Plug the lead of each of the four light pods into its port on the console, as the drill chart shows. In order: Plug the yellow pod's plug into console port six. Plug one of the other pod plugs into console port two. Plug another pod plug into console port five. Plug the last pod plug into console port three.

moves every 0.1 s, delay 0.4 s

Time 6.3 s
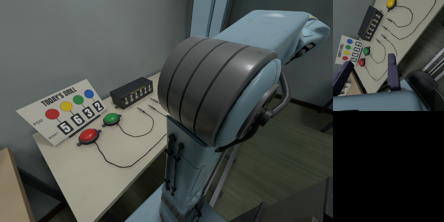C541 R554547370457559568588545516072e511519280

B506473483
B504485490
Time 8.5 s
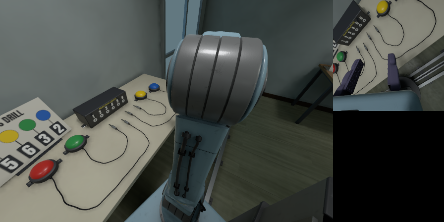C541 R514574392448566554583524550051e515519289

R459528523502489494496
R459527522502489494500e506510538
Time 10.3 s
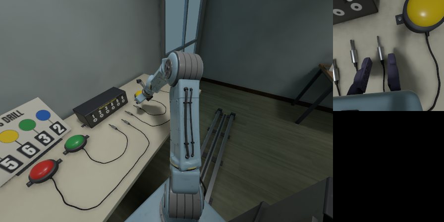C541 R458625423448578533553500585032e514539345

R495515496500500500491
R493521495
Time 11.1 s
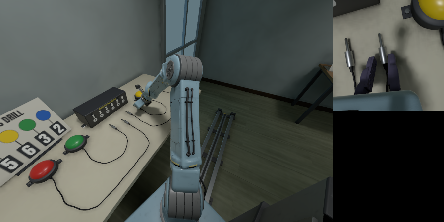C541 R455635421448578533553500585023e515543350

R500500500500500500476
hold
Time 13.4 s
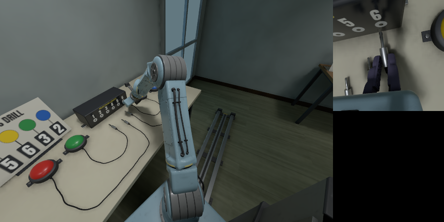C541 R439630421447578532552500585013e502542348

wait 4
R497500503
R494501506
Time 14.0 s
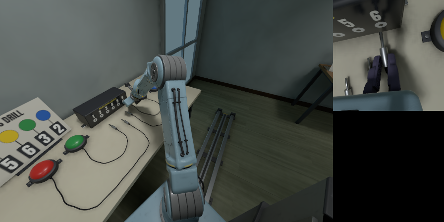C541 R439630421447578532552500585013e502542348

R492501506
R492500506
R491500505
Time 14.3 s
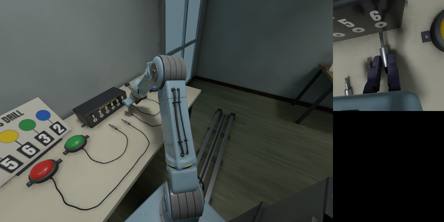C541 R439630421447578532552500585013e502542348

R490500506
R490500505
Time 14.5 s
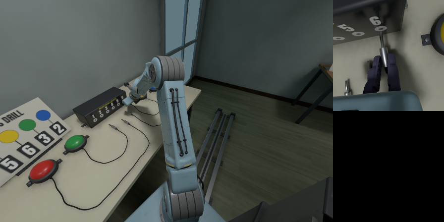C541 R438630422447578532552500585013e501543349

R489500506
R490500506
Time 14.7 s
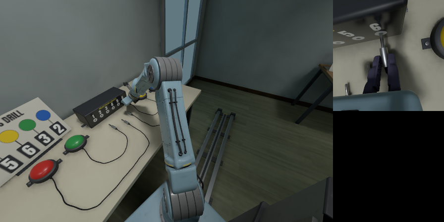C541 R436630423447578533552500585013e499544349

R488499506
R487500507
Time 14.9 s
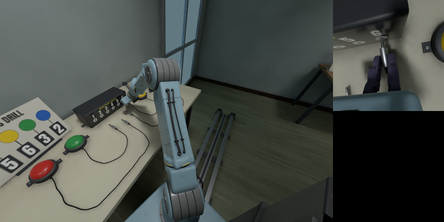C541 R434630425447579532552500585013e497545350

R489500506
R491500505
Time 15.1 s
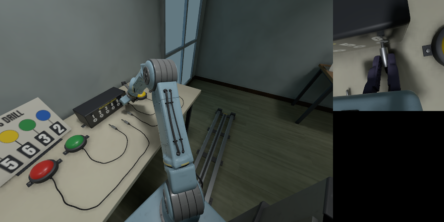C541 R433630426448579532552500585013e495546351

hold
hold
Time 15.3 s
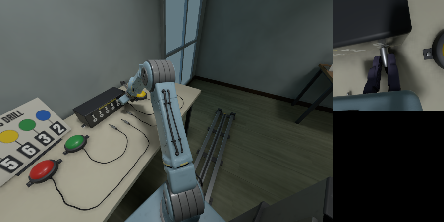C541 R431630427448579532552500585013e494546351

hold
R497500501
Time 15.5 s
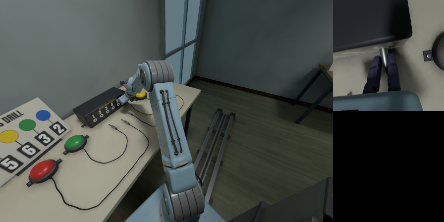C541 R430630427448579532552500586013e492547351

R500500499
R501500498
hold
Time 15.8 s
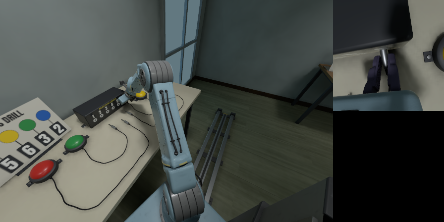C541 R430630427448579532552500586013e492547351

R501500498500499500500
hold
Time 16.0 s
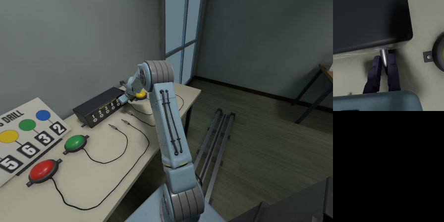C541 R430630427448579532552500585013e493547351

R501500498499499500514
hold
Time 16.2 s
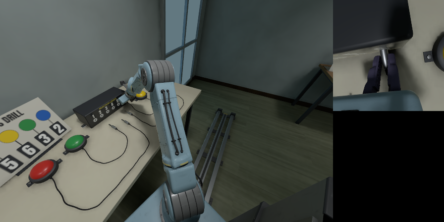C541 R430630427447578533553500585013e494547351

hold
R500500499
hold
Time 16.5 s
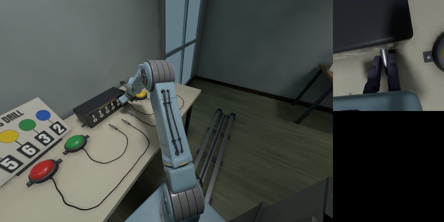C541 R430630427447578533552499585013e494547351

hold
R503492498
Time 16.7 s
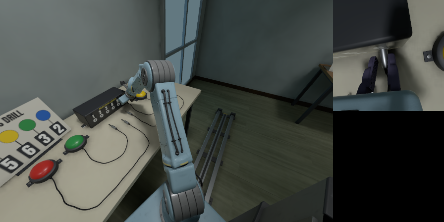C541 R430630427447578532552500585026e494547351

R507485496e508491492
R515480488e514484485
R521481479500501499504e517479478
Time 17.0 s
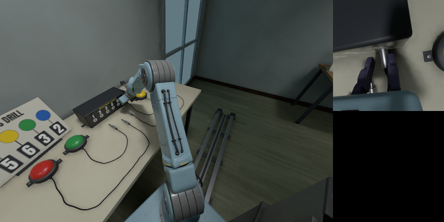C541 R431630427447578532552500585027e494547351

R523489468e519477474
R524501463500502500504e520480476
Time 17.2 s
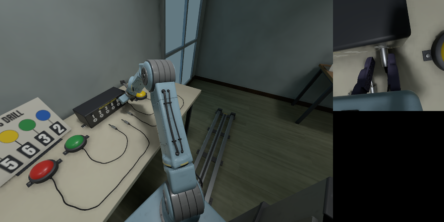C541 R431628426447578532552500586027e494546351

R522511467499502500500e520487484
R517517473499501499500e517494494
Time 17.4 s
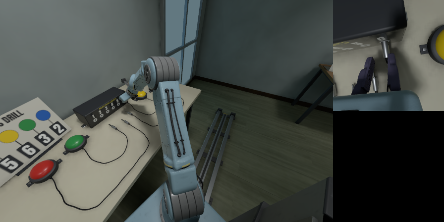C541 R435624423447578532552500585027e497543348

R510516484
R505512492
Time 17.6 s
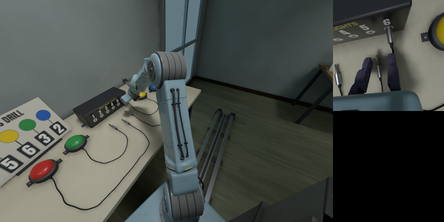C541 R440622416448579533553500585032e501538342

R502508497
R500505499
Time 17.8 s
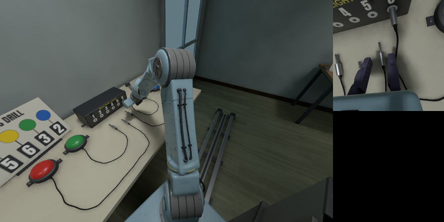C541 R445625409448579533554500584032e506535338

hold
hold
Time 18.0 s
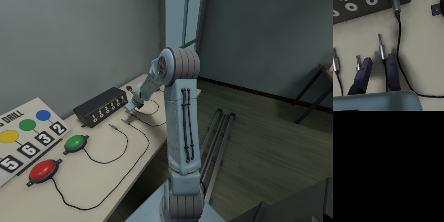C541 R446628406449579533554500584032e509535338

hold
R498505500500501500495
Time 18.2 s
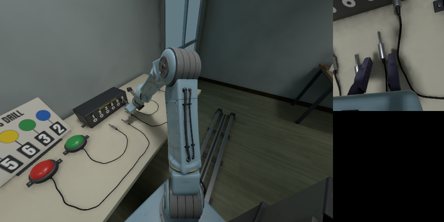C541 R447629405449579533554500584032e510535339

R495510499500501500491
R493514500
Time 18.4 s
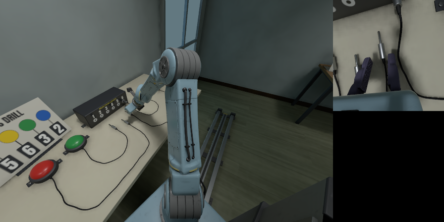C541 R447630405449579533554500584032e510535339

R493515500
R494514500
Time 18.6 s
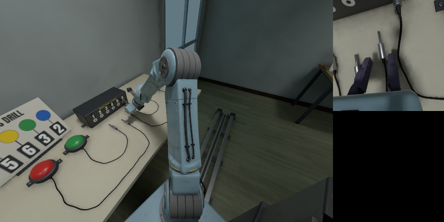C541 R447630405449579533554500584032e510535339

R496510501
R498506501
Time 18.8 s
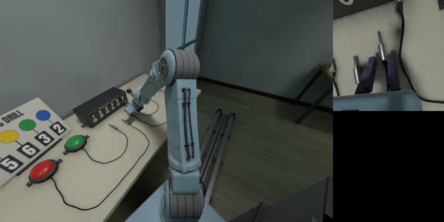C541 R445633405449579534555500584023e509536341

hold
hold
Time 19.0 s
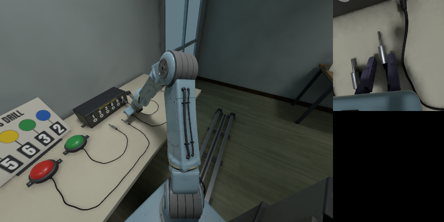C541 R444636405449579533555500584023e509538344

R500500500500500500477
hold
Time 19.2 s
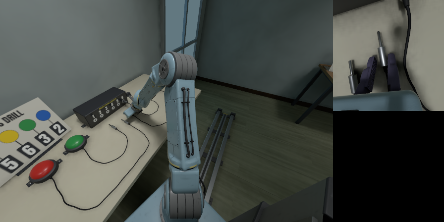C541 R443638405449579534555500584023e509540346

hold
hold
